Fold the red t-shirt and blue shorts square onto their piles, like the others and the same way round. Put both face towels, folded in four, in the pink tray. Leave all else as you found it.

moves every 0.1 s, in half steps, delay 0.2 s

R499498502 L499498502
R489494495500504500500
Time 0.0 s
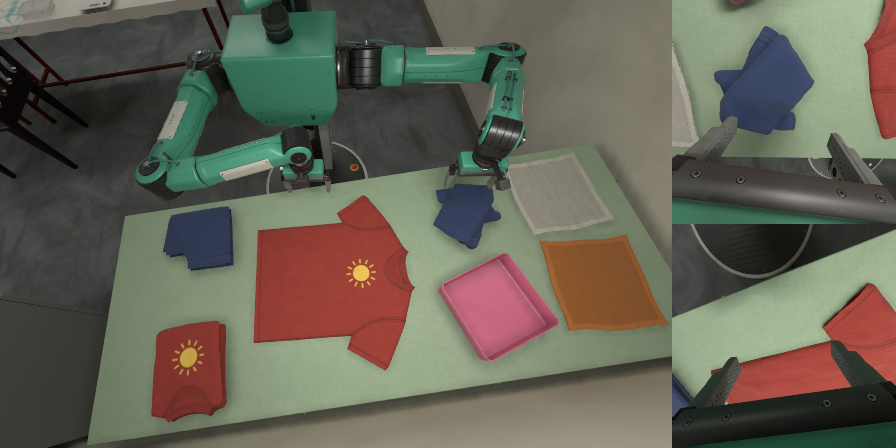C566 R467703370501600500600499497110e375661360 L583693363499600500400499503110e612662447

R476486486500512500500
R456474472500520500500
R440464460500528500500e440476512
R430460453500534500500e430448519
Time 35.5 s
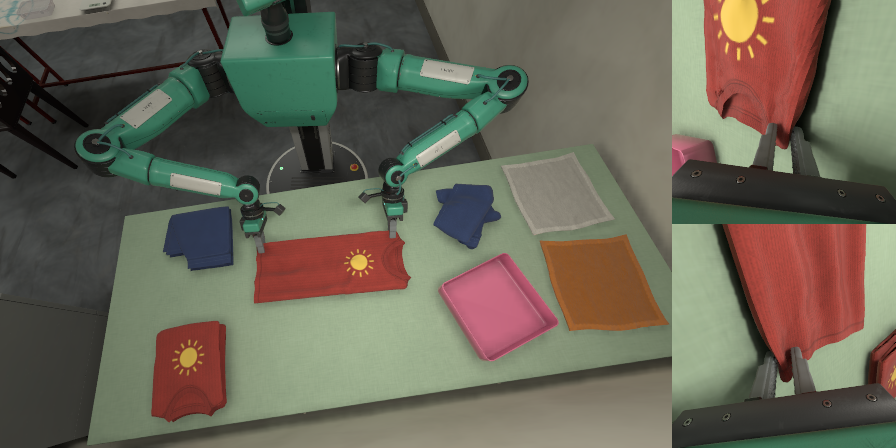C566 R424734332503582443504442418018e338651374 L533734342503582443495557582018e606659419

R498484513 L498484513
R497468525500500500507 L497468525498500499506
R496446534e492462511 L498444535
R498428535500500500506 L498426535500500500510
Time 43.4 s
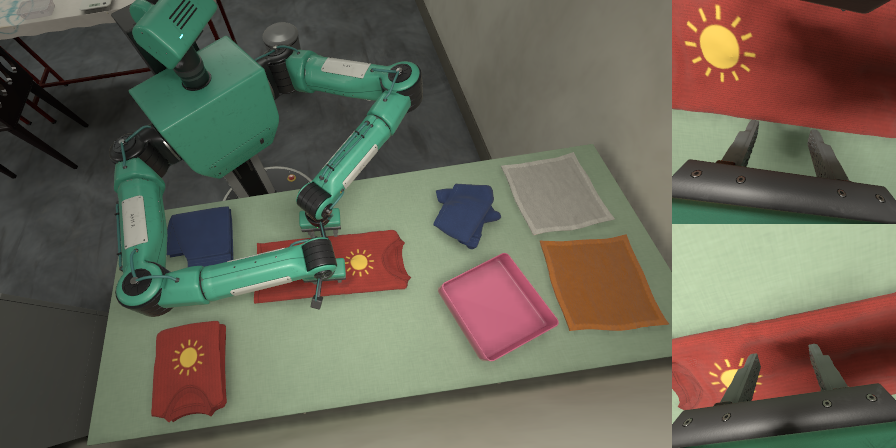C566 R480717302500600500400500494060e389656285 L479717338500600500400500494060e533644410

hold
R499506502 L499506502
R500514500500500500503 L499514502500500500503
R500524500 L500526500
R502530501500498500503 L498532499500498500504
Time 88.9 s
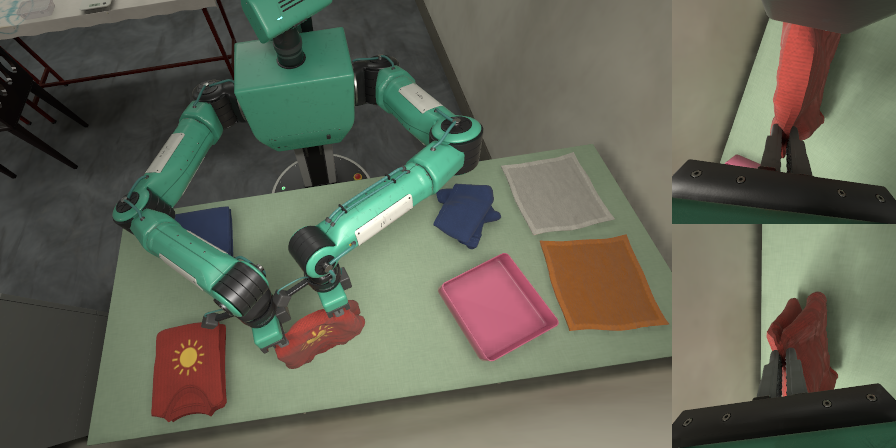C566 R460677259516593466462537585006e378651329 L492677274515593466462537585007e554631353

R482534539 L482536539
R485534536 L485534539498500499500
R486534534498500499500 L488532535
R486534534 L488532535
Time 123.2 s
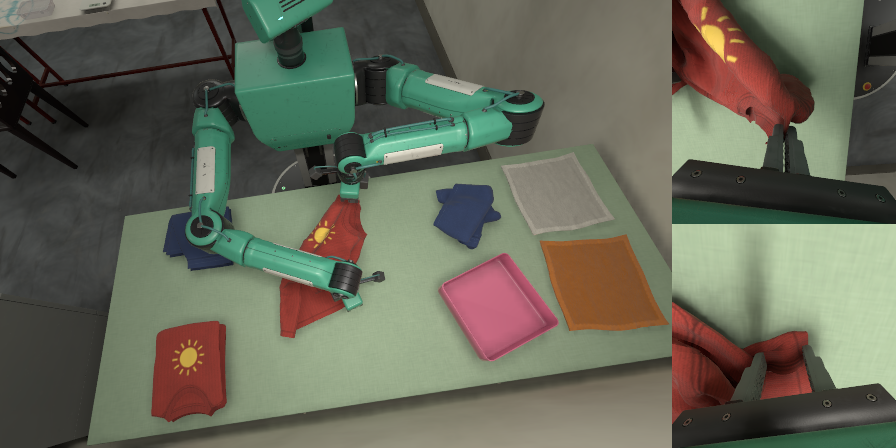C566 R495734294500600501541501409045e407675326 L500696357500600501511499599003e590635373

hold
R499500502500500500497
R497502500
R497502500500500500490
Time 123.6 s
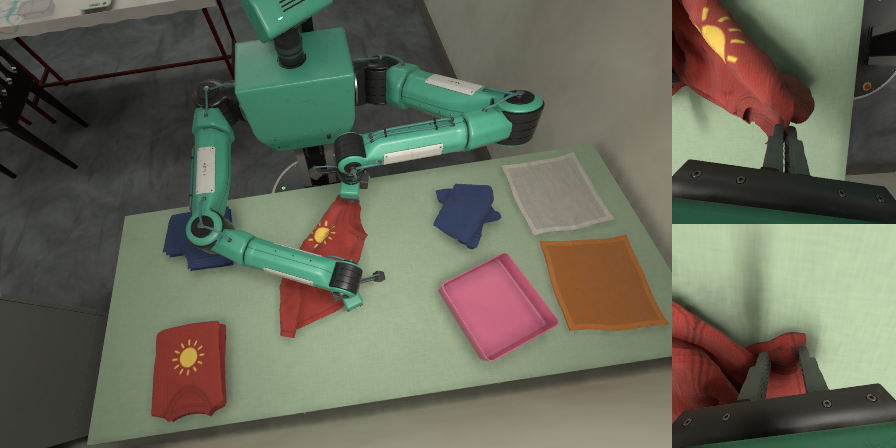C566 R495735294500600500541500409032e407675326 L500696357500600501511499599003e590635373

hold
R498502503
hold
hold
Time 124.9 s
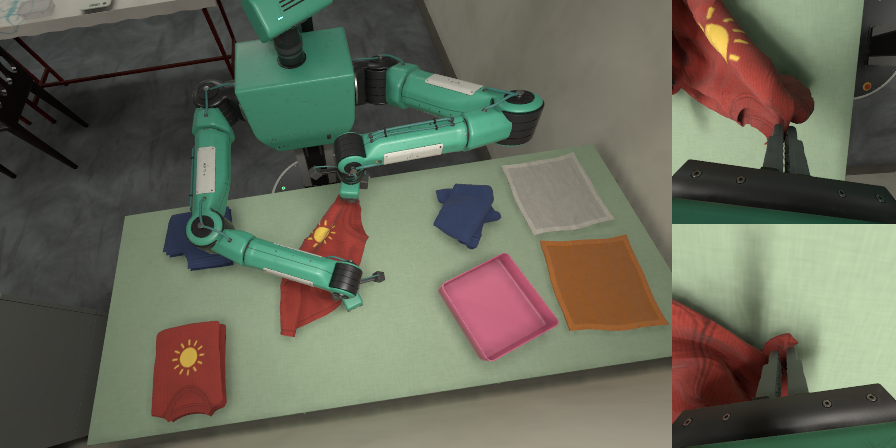C566 R495735294500600500541500409008e407675326 L500696357500600501511499599003e590636373

R499502502
hold
hold
R496504502
hold
R497502500
hold
hold
R498504503
hold
hold
hold
R497502500
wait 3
R498504503
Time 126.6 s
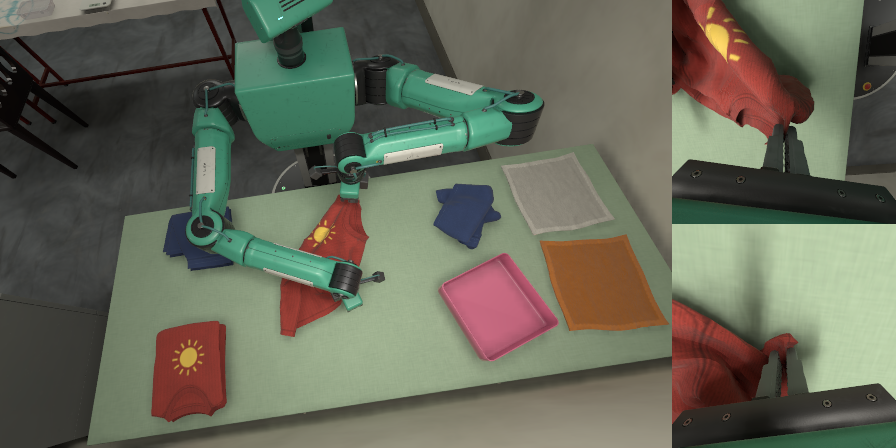C566 R495735294500600500541500409008e407675326 L500696357500600501511499599003e590635373

hold
hold
hold
R497502500
hold
hold
hold
R498504503
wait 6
R497502500
hold
hold
R498504503
hold
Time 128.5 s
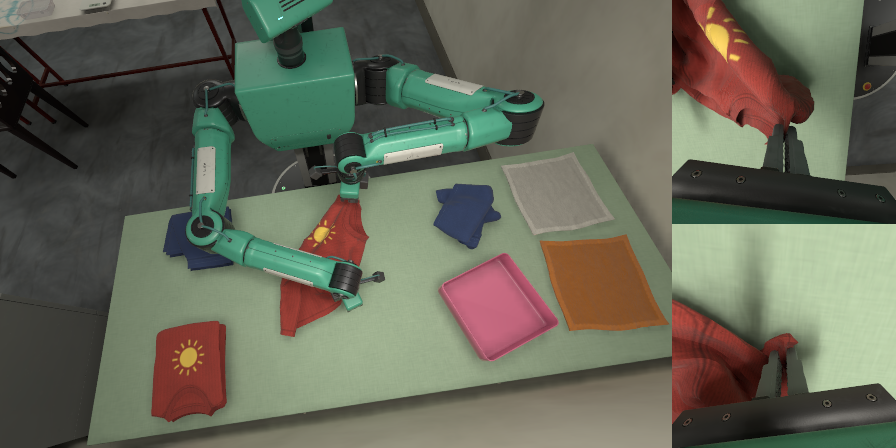C566 R495735294500600500541500409008e407675326 L500696357500600501511499599003e590635373

hold
hold
hold
hold
R497502500
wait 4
R498504503
hold
hold
R494490501500502500500 L501490498500498500500
R493474500500506500500 L503480495500496500500
R488452499500510500500 L507468490500496500500
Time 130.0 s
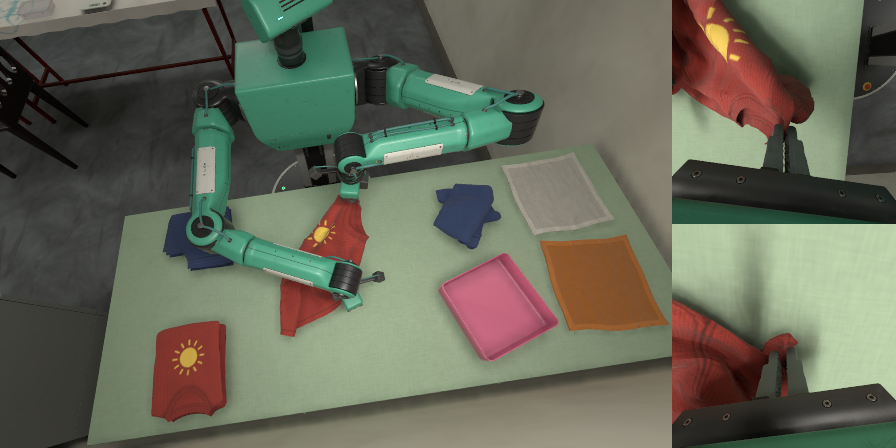C566 R494735294500600500541500409008e407675326 L500696357500600501511499599003e590635373

R484438499500514500500 L509460487498494499500
R480432498498514499500 L510458485498494499500
R480432498500514500500 L511458484498494499500
R479434495500514500500 L514460480500494500500
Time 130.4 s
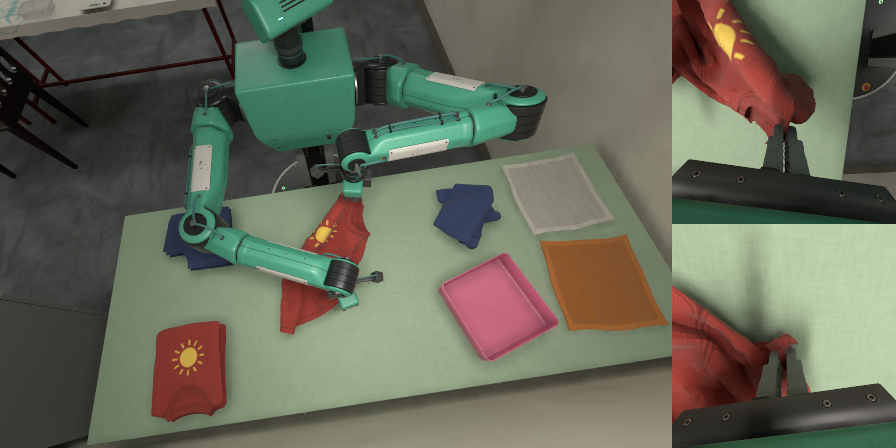C566 R492725293500600500534500406007e405671326 L502689354500600500508500600003e591634375

R479434495500514500500 L515462479500492500500e502484511
R476438496500514500500 L513462478500492500500
R475436494500514500500 L513460478498494499500
R473440493500514500500 L513464478498494499500
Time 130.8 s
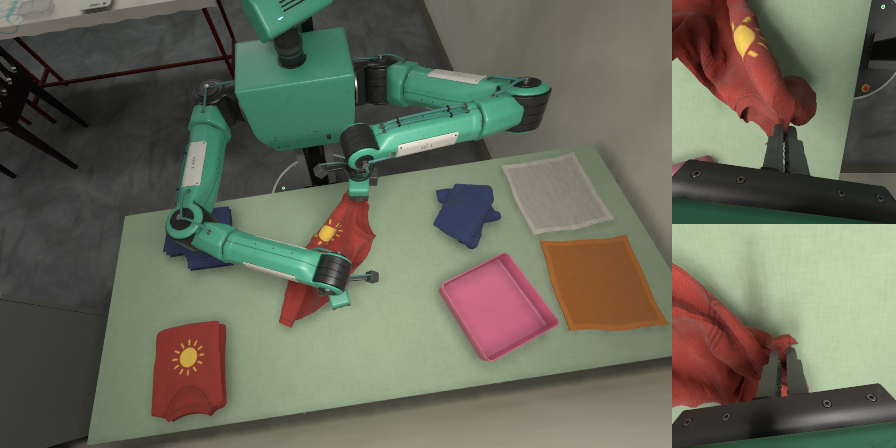C566 R488712292500600500524500403007e401664325 L506681349500600500503500600003e593631378

R473440493500516500500 L514464476500494500500
R470442494500518500500 L514464473500494500500
R467442494500520500500 L515464471
R463444494499520502500 L516464470498496499500
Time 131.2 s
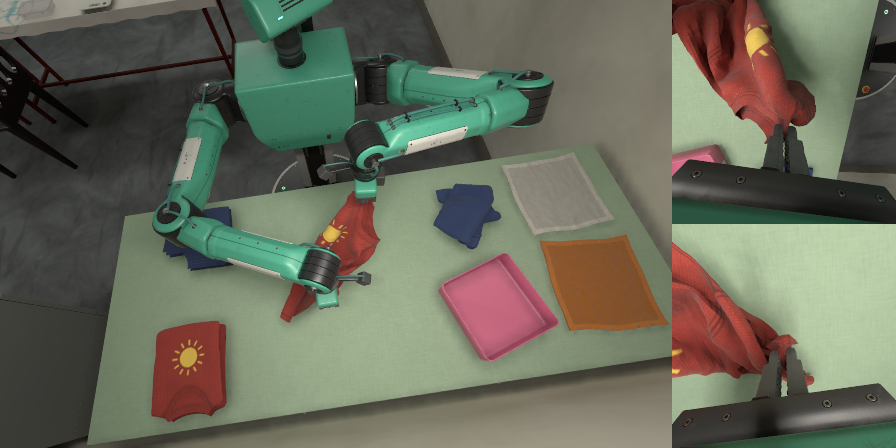C566 R482699290500600500513500401007e397658326 L509674344500600500499500600003e593628380

R461444492499520502500 L516466470
R458442490500520500500 L519464467500496500500
R455442488500520500500e473462508 L518464464500496500500e493488500
R452446488500520500500e473452510 L518466464500496500500
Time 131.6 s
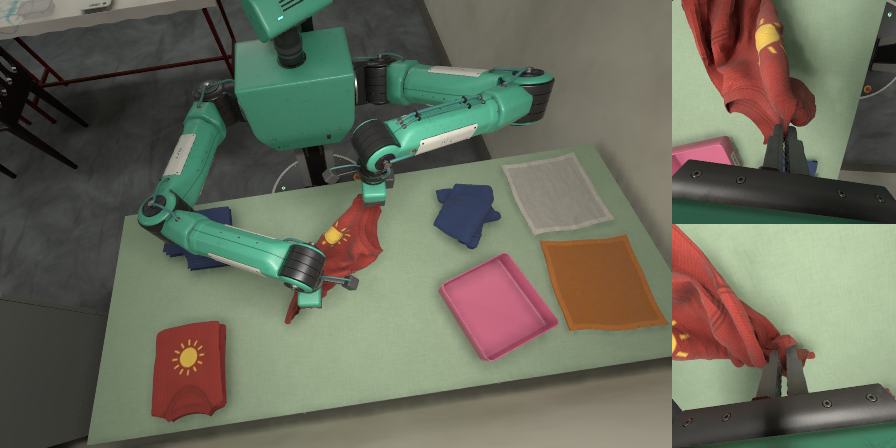C566 R475688288500600500499500400007e393652326 L513667337500600500497500600003e593627380

R452446488500520500500e472458512 L518466464
R452446488500520500500e475464512 L519468462498496499500
R450448487500520500500e475456514 L519468459498496499500
R450448487500522500500e477458516 L520468458500496500500
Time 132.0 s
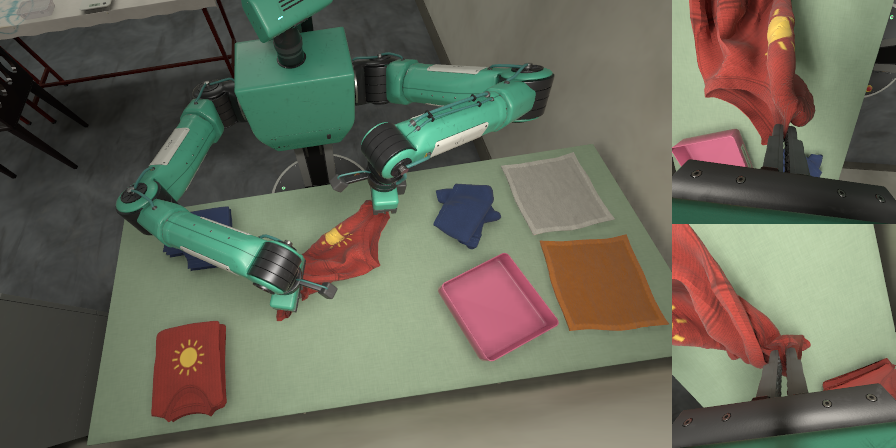C566 R465677285500600500484500401007e386643329 L517660329500600500495500600003e592625380

R452452486500522500500e481468513 L518470457500496500500
R454454485500520500500e484462516 L519474455498496499500
R455456483500520500500e486460517 L518476454498496499500
R457456485499520502500 L518476454500496500500e476484488
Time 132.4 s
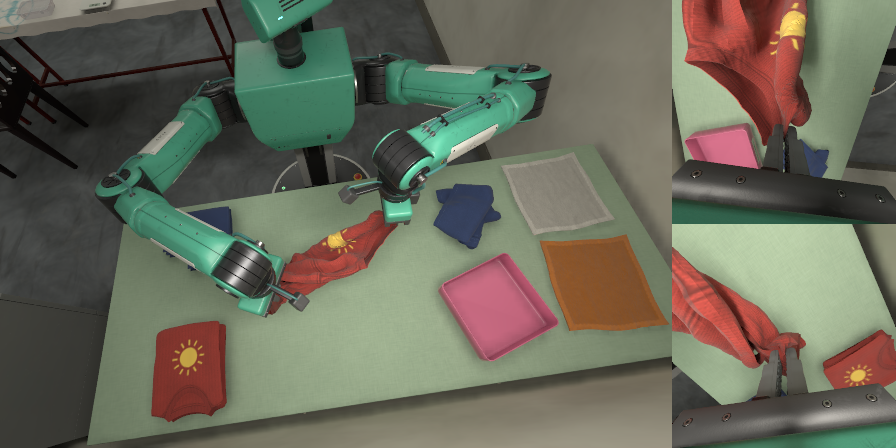C566 R455666282500600500469500405007e380635332 L521654320500600500492500600003e589623378

R460460484499520502500 L518480454498496499500e474476492
R464464482496522499500 L517482451494496498500e475482490
R465464480492526497500 L518482447491498499500e479492485
R467466477491528496500 L516484443488498499500e478496482
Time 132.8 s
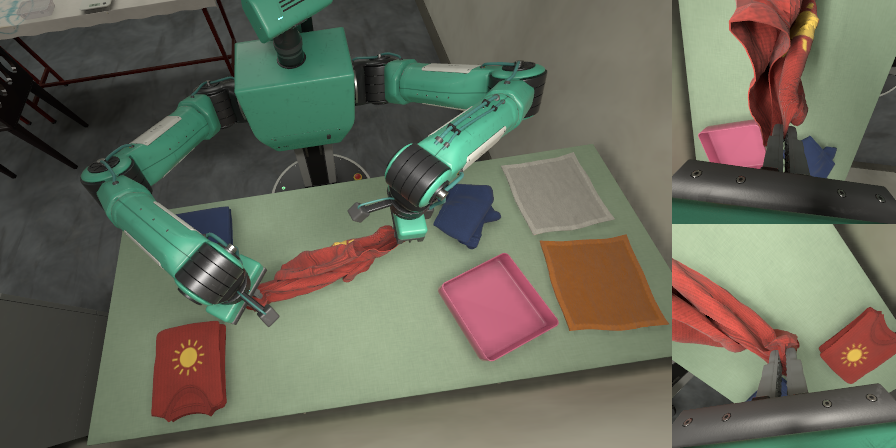C566 R447658278500600500456500410007e377628335 L526650309500600500489500599003e585620377

R470468477490526498500 L515486440488498499500
R470470474490526498500 L515486437490498498500
R470472474488526496500 L516486435490500498500
R471474472488528496500 L515488433487500498500
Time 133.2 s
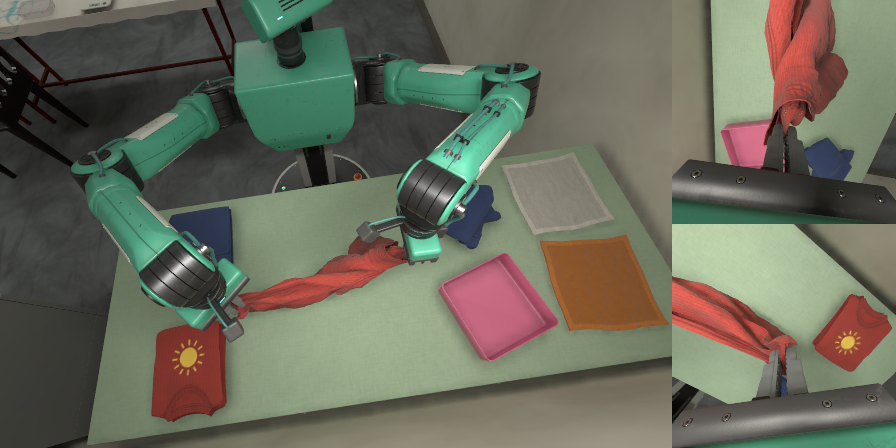C566 R440651273502600493439495421007e374625337 L529647296501600493488507599003e580618374

R472474473490526498500 L514490434488498499500e466502476
R479478478492522497500 L513492446491498499500e468500480
R486486485494516498500 L509494462491498499500e477502481
R490492493496508499500 L505496479e486504488
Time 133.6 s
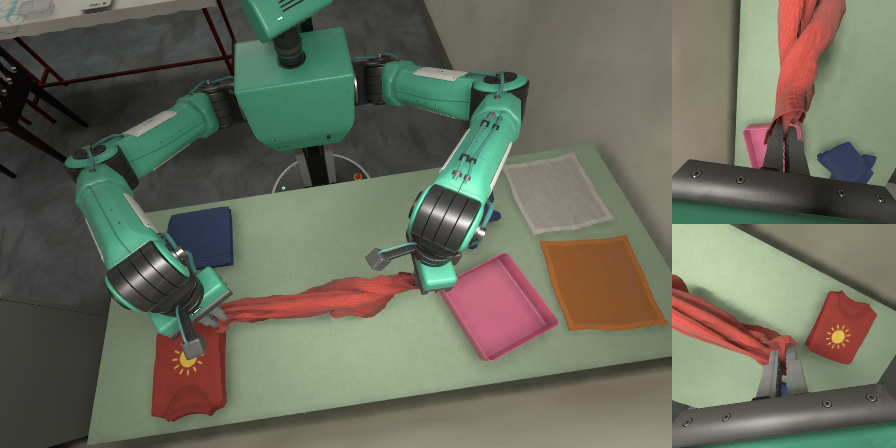C566 R434646267502599485425492435007e372623339 L533644282502599486487514598003e574619369

hold
L500498503
hold
hold
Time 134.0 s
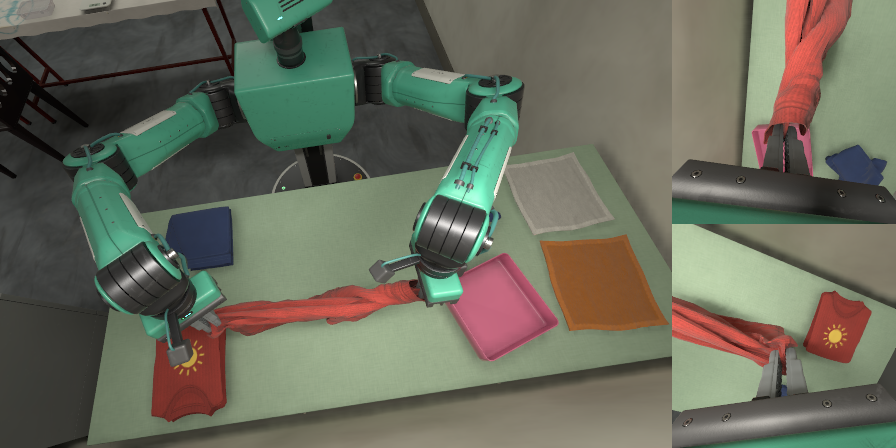C566 R433645265502598483422491439007e372622339 L534644278503598483487517598003e571619367

hold
R500498503 L500498503
L502498504
hold
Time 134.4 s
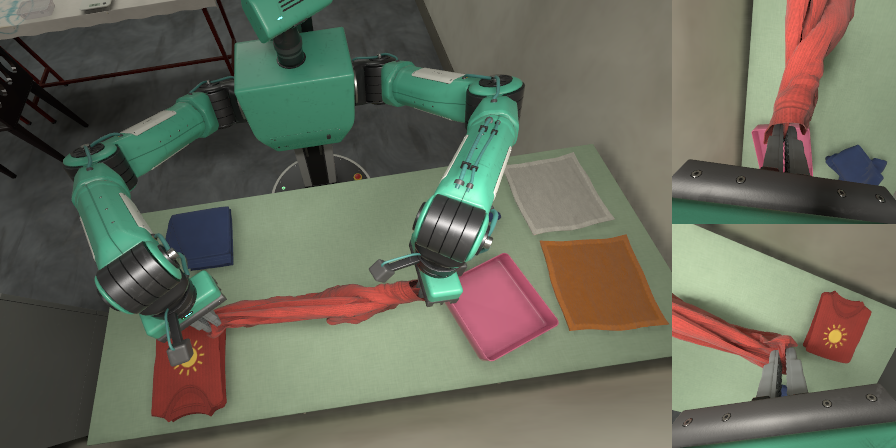C566 R433645265502598483422491439007e372622339 L534644278503598483487517598003e572619367

R500500503
hold
hold
hold
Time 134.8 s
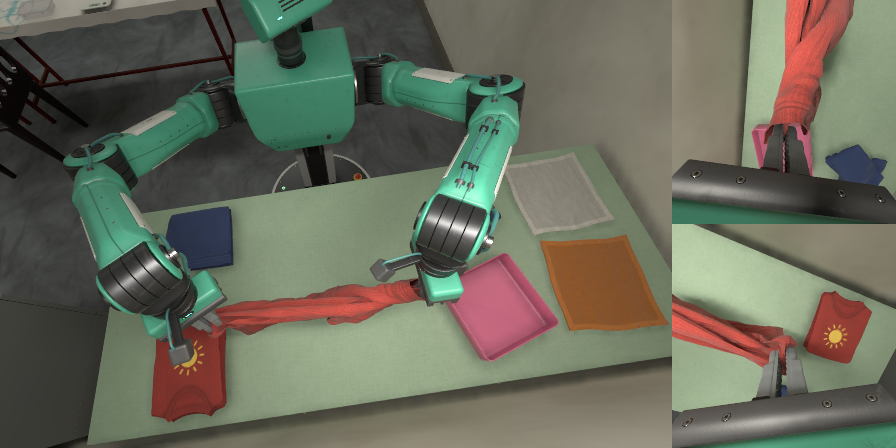C566 R433645265502598483422491439007e372622339 L534644278503598483487517598003e572619367

hold
hold
hold
hold
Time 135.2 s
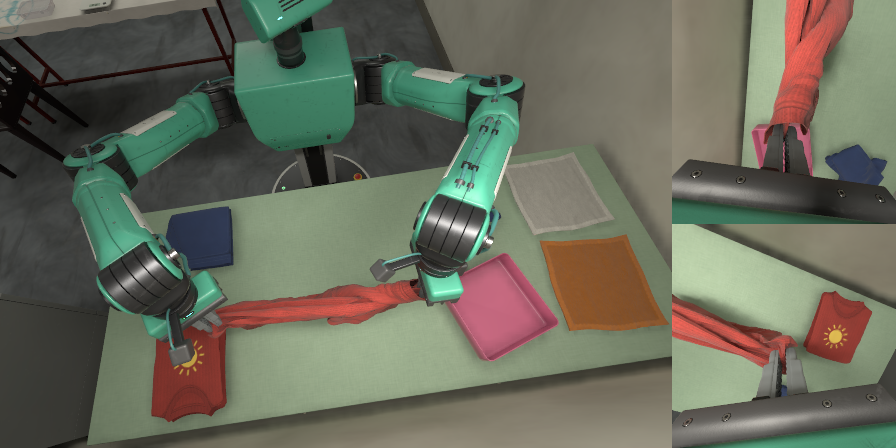C566 R433645265502598483422491439007e372622339 L534644278503598483487517598003e572619367

hold
hold
hold
hold
hold
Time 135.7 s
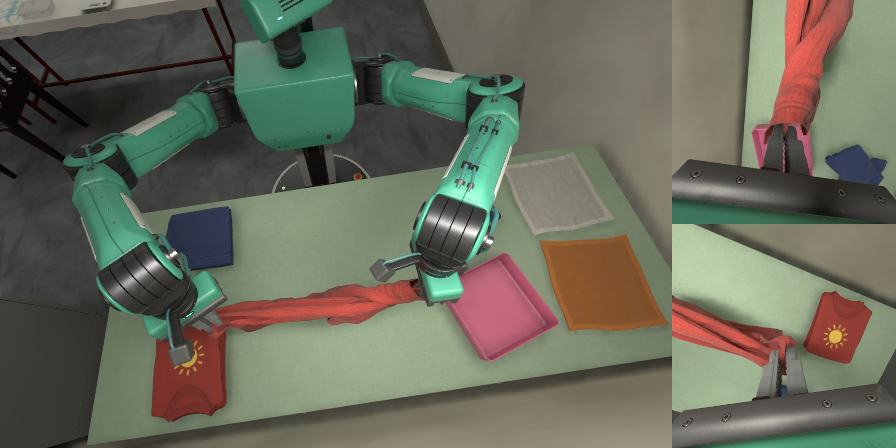C566 R433645265502598483422491439007e372622339 L534644278503598483487517598003e572619367

hold
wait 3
R498510503 L500510503
R499522504 L500524503
R499538504 L500542500
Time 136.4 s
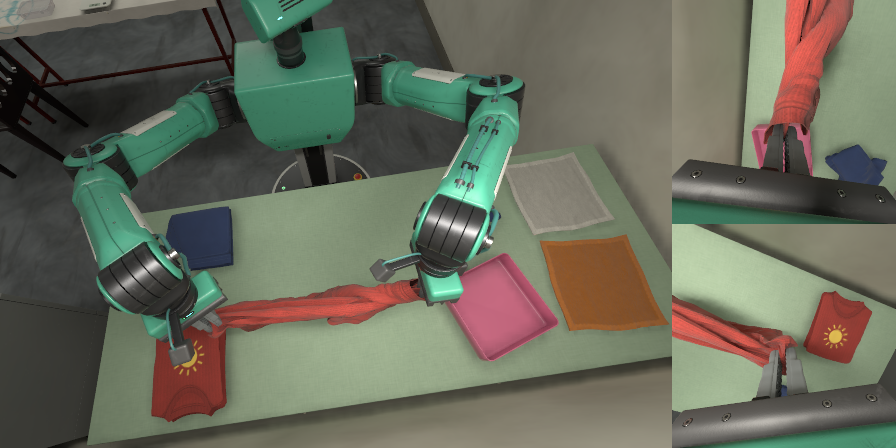C566 R433645265502598483422491439007e372622339 L534644278503598483487517598003e572619367

R499548504 L500552500
R498552506500502500500 L500554503500500500500e514522498
R499550512500500500500 L499548504500502500500
R496544519500494500500 L499546512
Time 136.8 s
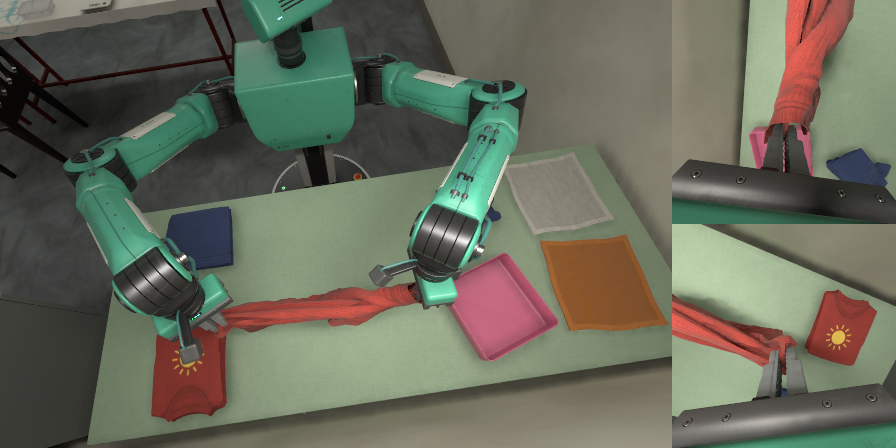C566 R433653265502598482422491439007e369626339 L534652278503598483487517598003e575623367

R496540527500486503500 L499542519
R494540537500484503500 L497538529
R495538545500482503500 L496536537
R492536550500482503500 L496536541
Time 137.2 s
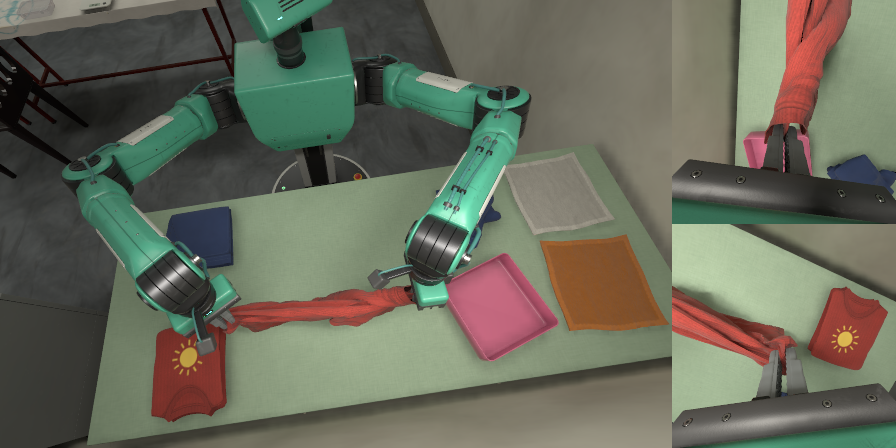C566 R433663268502598483424490435007e364630339 L534663280503598483488517598003e579627368

R493534549500484503500 L496534541e525508517
R494534547500486503500 L495532538498500499500
R493534549500488503500 L495532538497498500500
R493532549499490502500 L495532538
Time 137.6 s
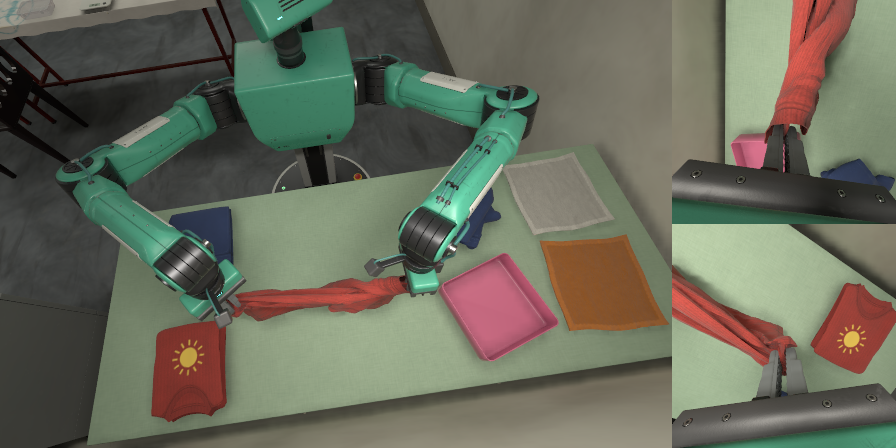C566 R432671278502598483433489426007e356634341 L532671287502598483488517598003e585629371

R494530547499490502500e475510512 L495530538497500500500
R494530547500488503500e478508511 L494530537
R493532549500488503500 L494532540498500499500
R493532549500488503500 L495532538498500499500
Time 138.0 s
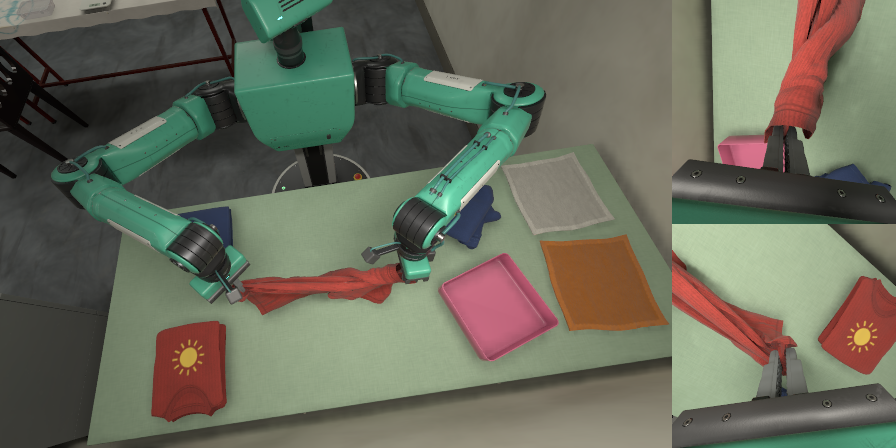C566 R431678287503598482439487421007e349637344 L531678295502598481488519597003e591632375

R494532547500490503500 L494532537498500499500
R493532544502490501500 L494532537498500499500
R493534544502492501500 L494534537497500500500
R492534546499492502500 L494534537497500500500e514510512
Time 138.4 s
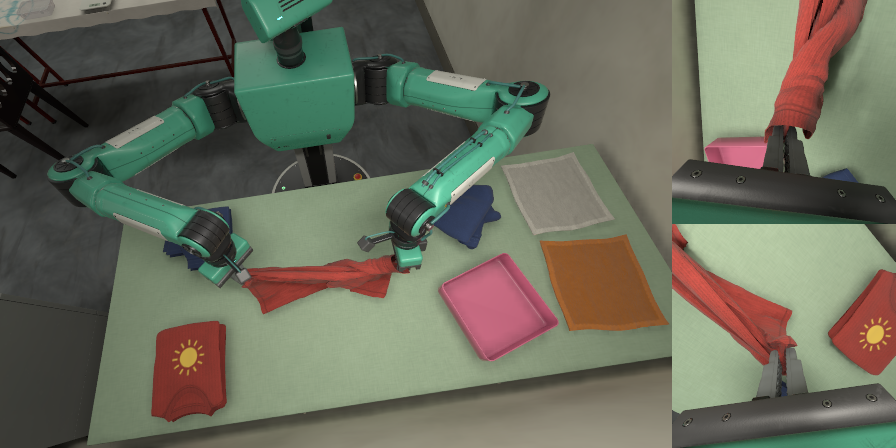C566 R429685297502598482447486417007e344640346 L530685303503598480488521597003e595634378

R495534545499492502500 L496534537
R495536545502492501500 L495534535497500500500
R493536544502492501500 L495536535
R493536544500492503500e484510509 L495536535497498498500
